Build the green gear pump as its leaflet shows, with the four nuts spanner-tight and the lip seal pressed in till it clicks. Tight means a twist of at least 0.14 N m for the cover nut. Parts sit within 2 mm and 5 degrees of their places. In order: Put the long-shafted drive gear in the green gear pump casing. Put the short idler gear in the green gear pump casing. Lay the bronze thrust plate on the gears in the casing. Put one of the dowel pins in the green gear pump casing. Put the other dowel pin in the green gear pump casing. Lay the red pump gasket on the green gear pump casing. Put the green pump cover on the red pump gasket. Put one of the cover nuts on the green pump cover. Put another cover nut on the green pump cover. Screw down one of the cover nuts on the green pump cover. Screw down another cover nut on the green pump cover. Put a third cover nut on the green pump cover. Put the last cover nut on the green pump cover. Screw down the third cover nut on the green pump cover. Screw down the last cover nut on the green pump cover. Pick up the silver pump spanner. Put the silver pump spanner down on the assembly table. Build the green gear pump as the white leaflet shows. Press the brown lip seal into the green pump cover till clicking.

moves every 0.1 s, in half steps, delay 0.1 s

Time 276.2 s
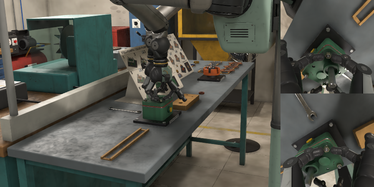C514 R514602647500600500578500563013t500483629i523592638m500514630r477592637e556497698 L520604619500600500402500479013t500517629i523404635m500486630r477407637e487491567

R502498499500424500500t500503498i500500499m500496497r500499501 L502500499502426499500r500500501
R502498499500460500500t500503499i500498502m500496498 L503498497500462500500i500502501m500504498r500504503
R502498499500520500500t500503499i500496503m500497499r500497503e496500495 L504498499498520501500t500497499r500502502e502490506
R503498497500574500500t500503499i500495504m500496499r500498501 L504500499500572500500i500502502m500503499
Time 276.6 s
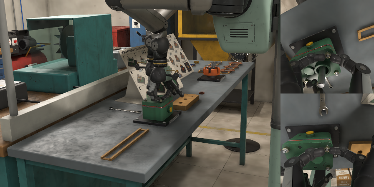C514 R514602647500600500540500591008t500486628i523599632m500512629r477600632e556494698 L520604619500600500422500438008t500515628i523399631m500489629r477399631e486496565

R504500499500596500500t500504499i500496503m500494498 L503500497500594500500i500503502r500498498e506474508
R503500497500598500500t500505498i500496503m500493497r500499500 L503500497498598501500
R503500497500600500500i500496503m500492496r500501499 L503500497498600501500t500497499i500503502m500504499
R503500497500592500500t500506497i500496503m500491495 L503500497499590498500t500496498i500502502m500505498r500503502
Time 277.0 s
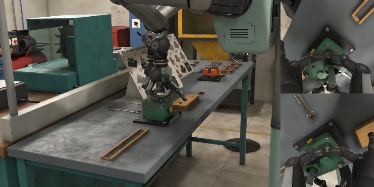C514 R514602647500600500586500551007t500486629i523595635m500511630r477594637e556498699 L520604619500600500400500493008t500515628i523404634m500489629r477402633e487490567

R503500497500556500500t500507497i500496503m500490495r500502499 L503500497499556498500i500502502r500505504e506484508
R502500499500520500500t500507496i500496502m500489494r500501499 L502500499500520500500t500495498i500503502r500505504
Rt500508496i500496502r500499500 Li500503502m500506497r500504503
Ri500495503m500488493r500498502 Lt500494498i500503502m500507497r500503502
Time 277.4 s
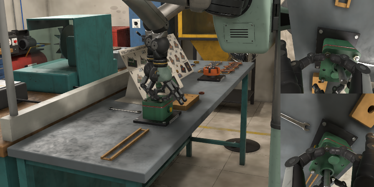C514 R514602647500600500600500509007t500487629i523590639m500511630r477593637e557501699 L520604619500600500407500536008t500514628i523406636m500489629r477406636e488487569

R503500497501496502500t500506497i500496502m500491495r500497502 L502500499500496500500t500496498m500506497
R502500499501486502500t500502499i500500501m500497499r500500501 L503500497500488500500t500499499i500499500m500502499r500499500
R502500499502470499500t500499500i500503498m500501500r500502499 L503500497500472500500t500501500m500500499r500498499
R502500499502434499500e492484494 L502500499501434502500i500499499m500499500
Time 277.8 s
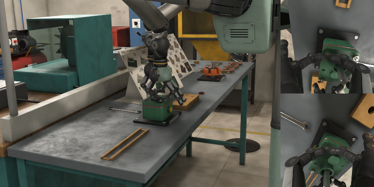C514 R514602647499600500599501513007t500487629i523586641m500512630r477591639e557501699 L520604619500600500406500533007t500514628i523408638m500489629r477408637e488487568

R502500499500408500500t500498500 L502500499501408502500t500501500i500499499m500498500
R502500499500436500500i500497501m500502500 L502500499502436499500t500502500i500497498m500498500
R503498497500474500500t500497500i500504497m500503500 L502500499500474500500i500497498
R503498497m500502500 Li500497497
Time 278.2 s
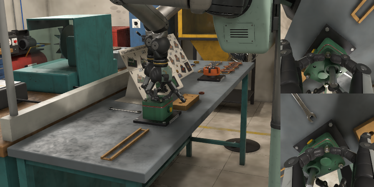C514 R514602648500600500581500559010t500485629i523583644m500513630r477593637e556497698 L520604619500600500401500484011t500516628i523409638m500488629r477406637e487491567

Li500497498
Ri500516489r500504497
Ri500515490 Li500498498
R500498497500474500500t500504500i500516487m500497500r500509492 L500498497502474499500t500496501i500491492m500502502r500491493
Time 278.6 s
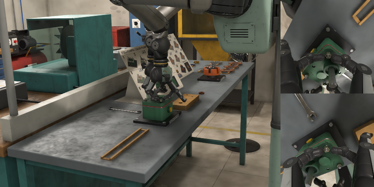C514 R514602647500600500579500561014t500483629i523586642m500515630r477594637e556497698 L520604619500600500402500481012t500517628i523407637m500487629r477406637e487491567

R500498497499428498500t500502500i500509492m500498500r500507494 L502498499502428499500t500498500m500501500e494518489
R500498500502414499500t500507497i500502498m500491496r500503497e491480489 L502500499502414499500t500493497i500493494m500509496r500496497
R500498500500440500500t500499500i500503498m500499500r500504496 L503500497500442500500t500497498i500497498m500504497r500502502
R502498499500490500500t500502499i500501499m500497499r500503497 L503500497501492502500t500497499m500503499
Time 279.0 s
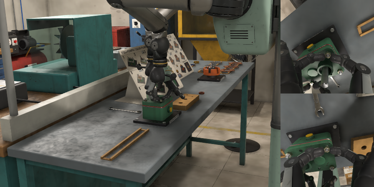C514 R514602647500600500548500588009t500485628i523601631m500512629r477599632e555495697 L520604619500600500417501444008t500515628i523403634m500489629r477399631e486494565

R504500499500550500500t500502499i500498502m500496498r500502498 L503500497498550501500t500497499r500502501
R503498497500586500500t500504499i500495504m500495498r500501499 L503500497498586501500i500500499m500504498r500501501
R503498497500596500500t500504498i500494505m500493497r500499500 L503500497500596500500t500496498i500501501m500506497e506474508
R503500497501598502500t500505498i500495504 L503500497500596500500t500495498i500503503m500507497r500500499
